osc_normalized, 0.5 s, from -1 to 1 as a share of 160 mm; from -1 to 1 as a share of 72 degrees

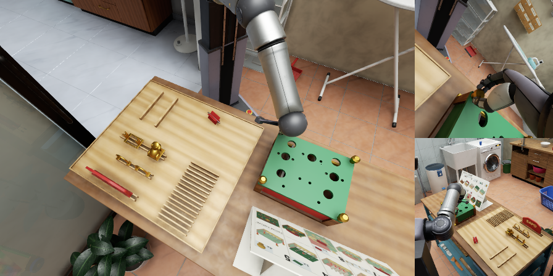R 528 -173 118, 0 0 -100, -44 90 0, 17, tips 12 24 104, 20 52 105, 4 55 105, -9 35 49. Base. Camera 725 -581 748, -43 23 -88, 51 86 -3

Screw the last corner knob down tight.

[0.000, 0.009, 0.000, 0.004, 0.001, -0.407, 0.97, 0.008, 0.053, -0.034, -0.001, -0.025, -0.014, 0.001, -0.031, -0.019, 0.000, 0.005, -0.010, 0.000, 0.000, 0.000]
